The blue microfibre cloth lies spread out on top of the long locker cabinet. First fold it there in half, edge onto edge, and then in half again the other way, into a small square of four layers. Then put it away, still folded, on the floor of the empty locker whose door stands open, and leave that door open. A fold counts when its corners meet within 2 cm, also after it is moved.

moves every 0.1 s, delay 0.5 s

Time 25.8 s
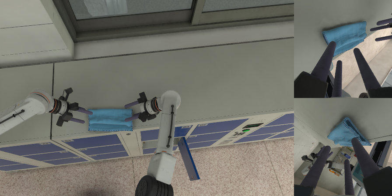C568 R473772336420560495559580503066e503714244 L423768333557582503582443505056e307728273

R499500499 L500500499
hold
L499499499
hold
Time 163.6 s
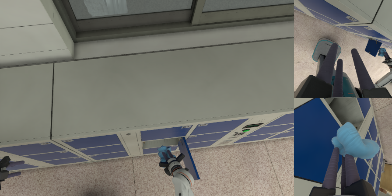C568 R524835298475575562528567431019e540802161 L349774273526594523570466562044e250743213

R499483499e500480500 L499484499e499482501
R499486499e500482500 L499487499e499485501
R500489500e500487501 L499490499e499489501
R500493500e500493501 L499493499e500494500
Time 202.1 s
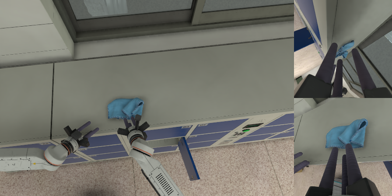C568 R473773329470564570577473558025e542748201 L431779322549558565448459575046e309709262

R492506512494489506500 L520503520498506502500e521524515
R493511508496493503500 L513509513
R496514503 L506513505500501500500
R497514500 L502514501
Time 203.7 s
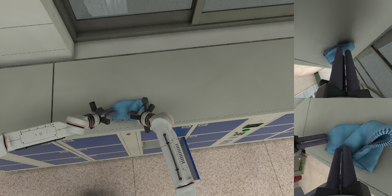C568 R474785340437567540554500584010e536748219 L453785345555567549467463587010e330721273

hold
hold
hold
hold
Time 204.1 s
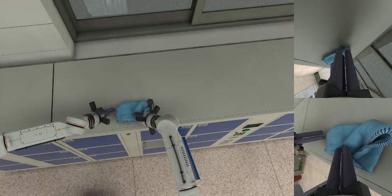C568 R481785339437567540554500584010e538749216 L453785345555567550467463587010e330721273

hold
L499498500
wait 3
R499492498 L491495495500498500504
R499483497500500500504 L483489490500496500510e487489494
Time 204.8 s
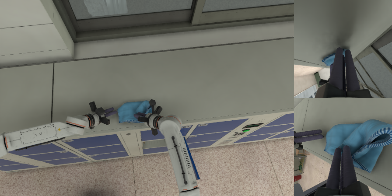C568 R483785338437567540554500584010e538749215 L453785345555567549467463587010e330721273

R498477496500503499500 L476483484500495499500
R496476496501507497500 L472480481500494500507
R495484497501511495500 L470479480500493500500
R496493498501515494503 L471480481500493500503e482481484
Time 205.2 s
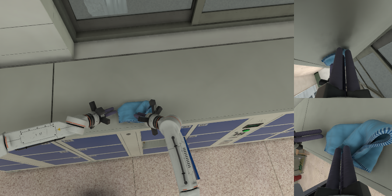C568 R483785338437567540554500584010e538749215 L453785345555567550467463587010e330721273

R497498498502517494500 L476484485500494500500e485487487
R497498498502517494503 L482489489499495501500e490491491
R496498497502516494500 L490494494e497495496
R496498497502516493503e500496498
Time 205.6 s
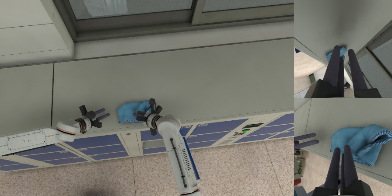C568 R482776337442568545560498580014e539747213 L442778338551567554460463584027e322713268

R497498497502517493500e498495503 L499500499500500500500
R497498497502517494503
R496497496502517494500
R496497496502517494503
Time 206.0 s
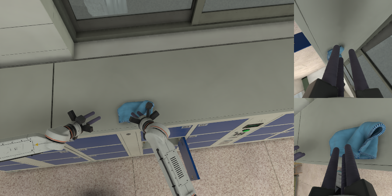C568 R481775336462571558577490563020e540745208 L433771332546567558453463580030e314705261

R497497496502517494500
R497498496501517494500
R497498495501517494500
R497497495502517493505
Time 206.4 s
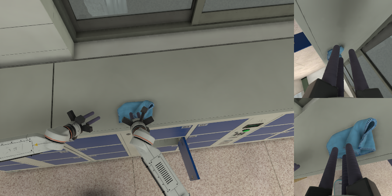C568 R480775335485572568589480541026e539742208 L433772332546567558453463580030e314705261

R497497495502517493500
R497497495501515495500e482481520
R498498496501509497500
hold
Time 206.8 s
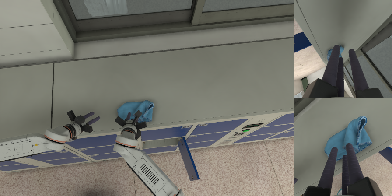C568 R479774334509571570594471517029e536735212 L433772332546567558453463580030e314705261

hold
hold
R501501506498503497500 L492498498
R504505513496506493500 L484497497
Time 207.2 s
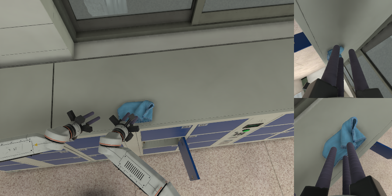C568 R478774332531567567593463494034e529726220 L433772332546567558453463580030e314705261

R506507518495508491500 L481496498
R508508518495509491500 L483496498
R507510514496507493500 L491497498
R505512509497505495500e485501520
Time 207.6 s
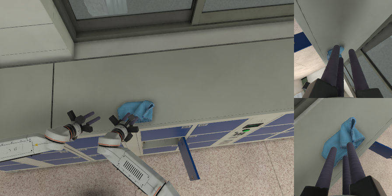C568 R479774332533567567592462493034e528725221 L433772332546567558453463580030e314705261

R502512503499502497500
R501510500501500499493
R500504498503500503500
R500499497504500506490
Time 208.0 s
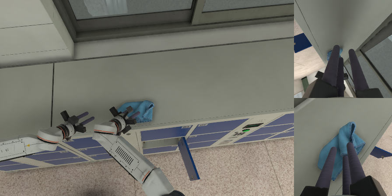C568 R482778341549566557585450485034e518719232 L426770332546567558453463580030e308704259

R500498496505500507490
R501498496505500508490
R501498496505500508500
R501499496505500507493
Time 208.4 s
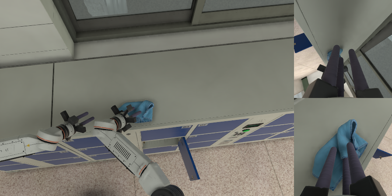C568 R483783342552566555583447483034e515720237 L426770332546567558453463580030e308704258

R501499496505500507493
R501499496505500507500
R500499497503500504500
hold
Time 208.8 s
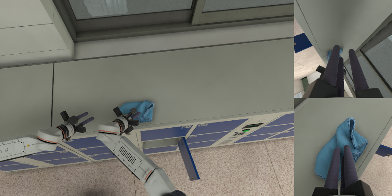C568 R484783341545567559589459480014e520722232 L426770332546567558453463580030e308704258

hold
R499497499
R499493499499500499500
R499489499498500497500e496497505 L499499498
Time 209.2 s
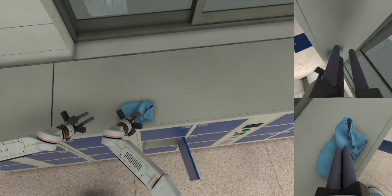C568 R485783340538567564592470477009e525726227 L426770331546567558453463580030e308704258

R499486499497500495500
R499485499497500495500
R499486499498500497500
R499489499
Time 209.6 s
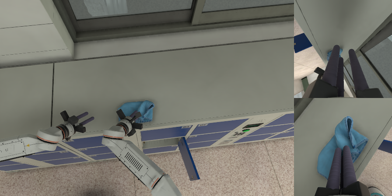C568 R485782340538567564592469477009e526726226 L426770332546567558453463580030e308704258

R499493499
hold
hold
hold
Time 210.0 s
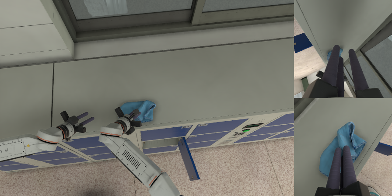C568 R485777340542567561590463479009e523723228 L426770331546567558453463580030e308704258

hold
hold
hold
hold
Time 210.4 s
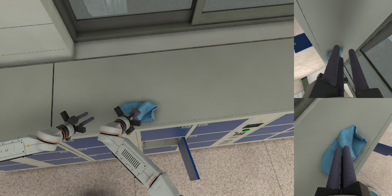C568 R485775340542567561590463479009e523722228 L426770331546567558453463580030e308704258

R502498497500493499500 L506500500503503504503
R504498496500486499500 L515501500505505508504e519502508
R506498495501484500495 L522502500506507510500e525502509
R506498496501483501500 L523502501507508511505e528500506
R504498496500482500500 L521501501507507511500e529500505
R503498495499483500500 L521501501507507511500
R502498495499483500500 L521501501507508511500
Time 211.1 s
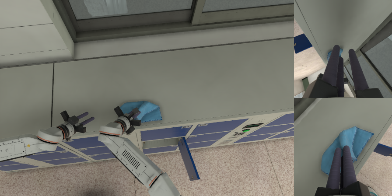C568 R485775340540567563591462483009e524723226 L427771332546567558455461580030e309704259

R503498495500483500500 L521502501507508511504
R504499495500483500500 L521502501507508511500
R504500495500483500500 L522502501507508511500e528506504
R504500495500483500500 L522501501507507511500e528508504
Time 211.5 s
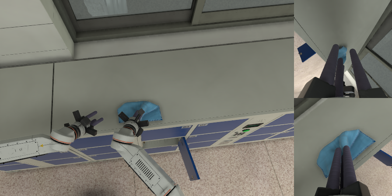C568 R488774338522567571592462506009e534733216 L437772332541569560472447580036e321704261

R504500495500483500500 L521501501507507511505
R504500494500483500500 L521501501507508510500
R504500494500483500500 L521501501507508510500
R504500494500483500500 L519501501506507510500
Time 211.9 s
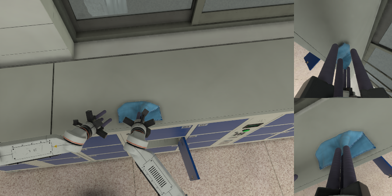C568 R490774337504567574588462530009e539741207 L447773333536569563492435576040e334703262

R504500494500485500500 L516500501505505508500
R502499496500491500500 L508499500504503504500
hold
L498498499
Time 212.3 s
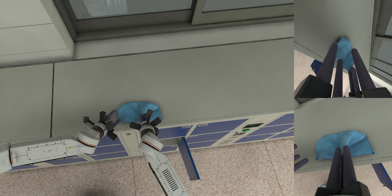C568 R492775335484567572577463552009e542747200 L458774334532568566512428569045e346706262

hold
hold
R500499499500495500500 L500502499498496495500e502505504
R500499498500490500500 L501504500497492490500
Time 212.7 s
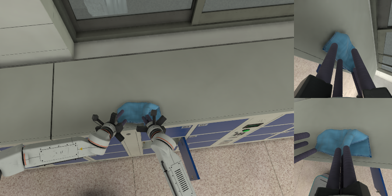C568 R494775333470567568565463566009e543750198 L465775335529567568526426562045e355708261

R499500497500488500500 L501505500497490488500
R499500497500489500500 L500504500497490487500
L500504500497490487500e503504501
R498498499501498500500 L500505500497490487500e503505502
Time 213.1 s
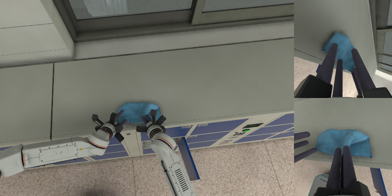C568 R494775333470567567565463566009e543750198 L465775335530567568526426561045e355707261

L500508500497491489500e505505502
R499498499500500500500 L500510500498492491500e506505502
L500512499499495494500
L499511499500499498493
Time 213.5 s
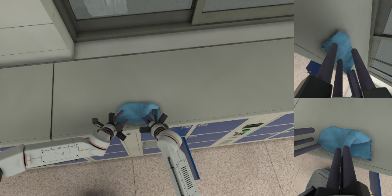C568 R494776332459567562553463576009e543750199 L466777335531565569504426567045e355708261

L500507498500500498500
L501504497499500496486
R499499499 L502503498
L502499498500500501493
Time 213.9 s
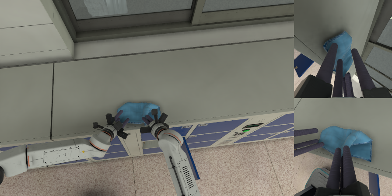C568 R494775332458567561552463577009e543750199 L466781336532563571482430569045e357709262

L503499496501500506500
L503497496501501511493
L503496497502500515500
L502496498502500515500e523509496
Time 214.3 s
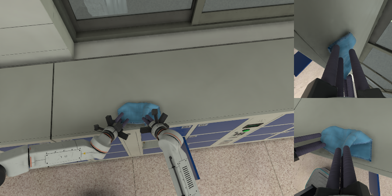C568 R494775332458567561552463577009e543750199 L467785336534561571478432570030e357710262

L501497498501500510500e511514505
Le500516512
Le495517514
L498499499e494519514
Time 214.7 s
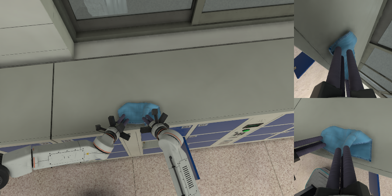C568 R494776332458567561552463577009e543750199 L468785335529564571484430569016e361710261

Le494520514
Le495520513
Le496521512
Le496522512
